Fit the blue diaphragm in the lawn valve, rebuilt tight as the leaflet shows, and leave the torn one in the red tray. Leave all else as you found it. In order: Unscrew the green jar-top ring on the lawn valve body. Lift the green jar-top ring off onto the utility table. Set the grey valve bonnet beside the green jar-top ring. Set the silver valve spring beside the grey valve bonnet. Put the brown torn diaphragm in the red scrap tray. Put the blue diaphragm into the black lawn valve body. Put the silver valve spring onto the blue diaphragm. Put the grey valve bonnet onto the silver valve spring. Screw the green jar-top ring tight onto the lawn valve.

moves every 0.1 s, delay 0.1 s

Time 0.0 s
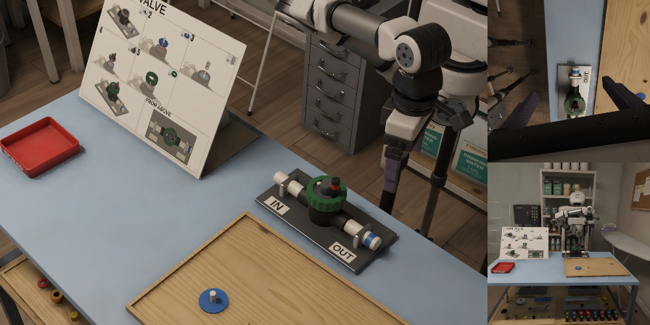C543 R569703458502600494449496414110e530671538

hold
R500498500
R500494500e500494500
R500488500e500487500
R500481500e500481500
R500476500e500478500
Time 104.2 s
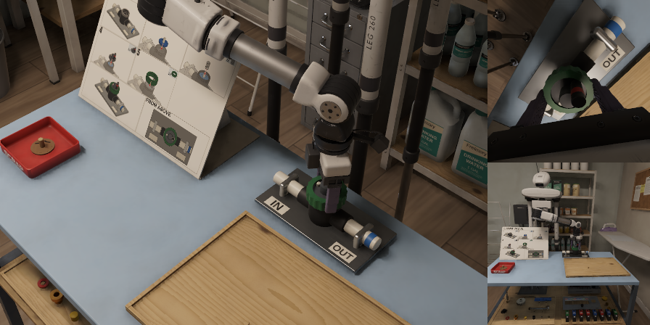C543 R540737476500600501501501400073e467655521

R500500499498559500500
R500500499498559500500
R500500499498559501500
R500500499498559501500
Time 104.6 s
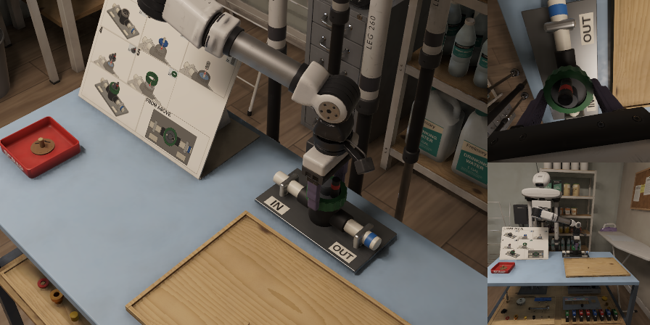C543 R540737476501600501427502431073e467653521

R500500499498559501500
R500500499498559501500
R500500499499559502500
R500500499499559501500
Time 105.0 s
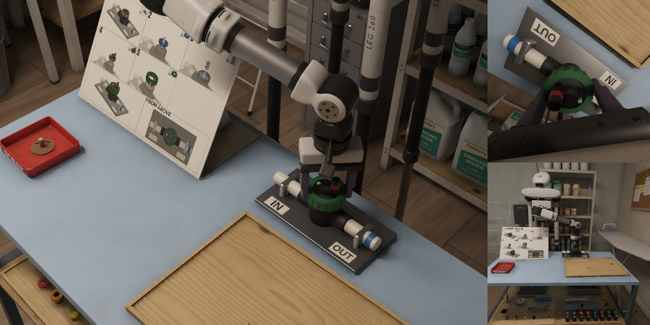C543 R540737476501600500400501506073e468650521

R500500499500559501500
R500500499500559501500
R500500499500554501500
R500500499500545501500
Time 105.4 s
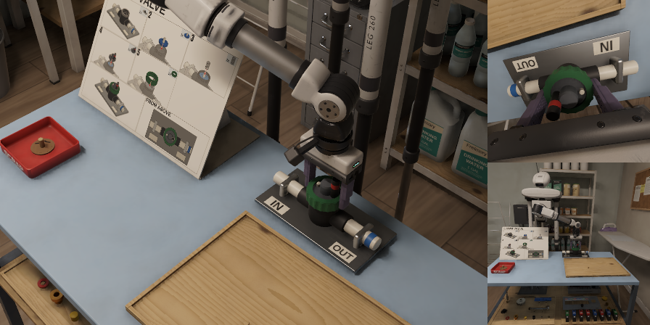C543 R540738476501600500436501577073e469647521

R500500499500535501500
R500500499500527501500
R500500499500519500500
hold
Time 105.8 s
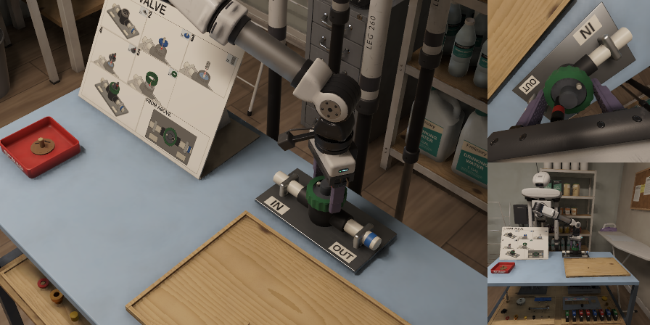C543 R540738476500600500475500597074e471644521

hold
R501500500500503500500
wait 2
R501500500500511500500
R501500500500519499500
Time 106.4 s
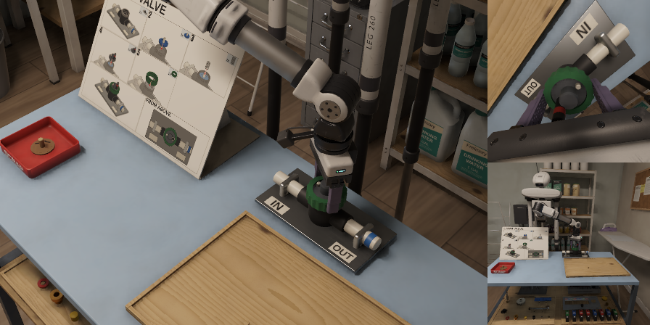C543 R540738476500600500480500598073e471644521

R500500499500516500500
R499500499500508500500
hold
hold
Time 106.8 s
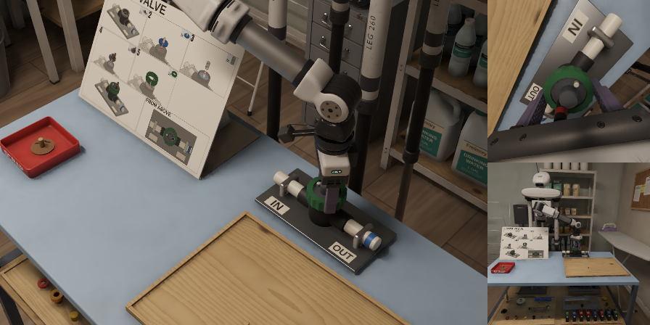C543 R540738476500600500496500600073e472643521

R500500499500502500517
hold
hold
hold
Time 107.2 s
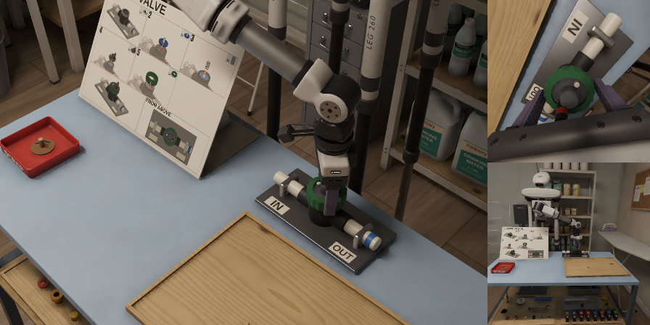C543 R540738476500600500497500600089e472643521

hold
hold
R500493501
R500481501e496495506
R500470500e491500508
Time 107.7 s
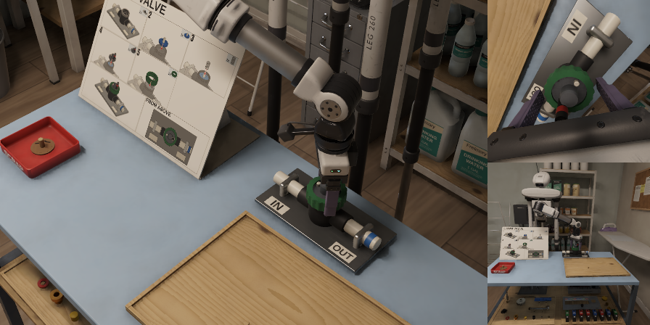C543 R540736476500600500498500600090e472642521

R500466500e491500508
R500465501498500500500e490498510
R500464504494500499500e487497515
R500463512490500499500e480501521
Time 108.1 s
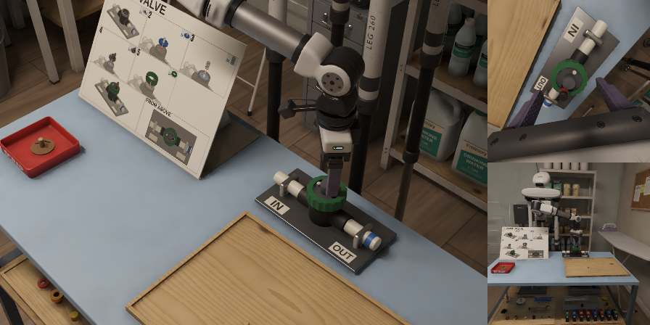C543 R540722476500600498498502600090e468641524

R498463520486500499500e476500528
R497467526485500499500e477495532
R497474527487499498500e478501530
R498483520491499499500e483509519
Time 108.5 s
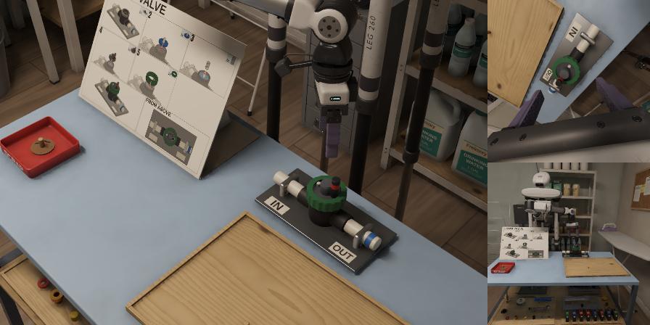C543 R539708484502598479498521598090e460641535

R499493510496500499500e491510508
Re498504501
hold
hold
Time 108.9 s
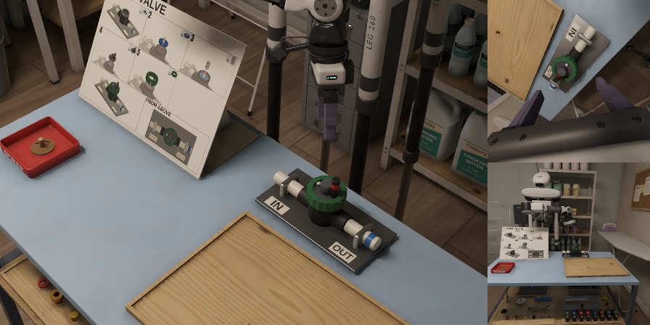C543 R539705488503596474498527596090e455643540

hold
hold
hold
hold
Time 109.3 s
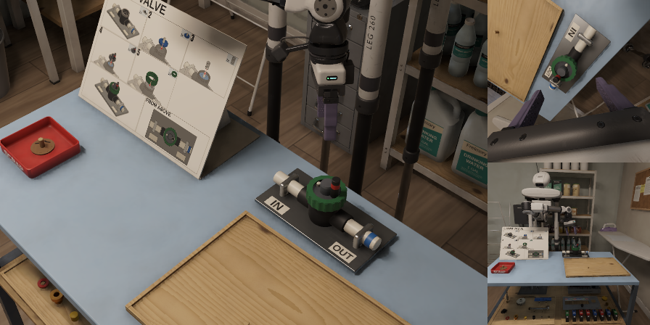C543 R539705488503596474498526596090e455643540

hold
hold
hold
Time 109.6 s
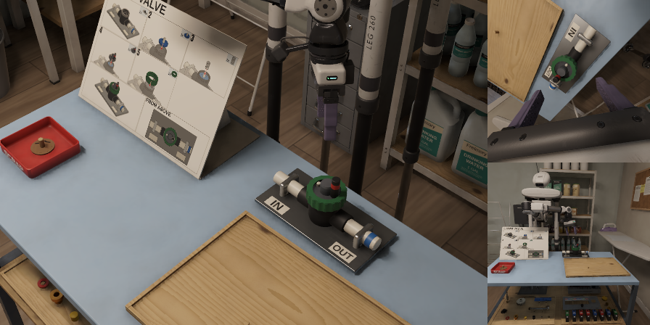C543 R539705488503596474498526596090e455643540

hold
hold
hold
hold
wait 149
done
